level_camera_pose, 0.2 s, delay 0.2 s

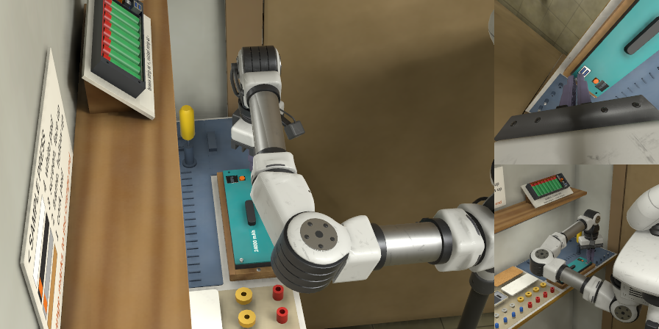R 19 977 1050, 0 100 0, -50 0 -87, 5. Camera 1021, 0 68 73, 100 0 0
R505744513500600500450500413005

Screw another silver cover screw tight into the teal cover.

R505744513499600500412500453020
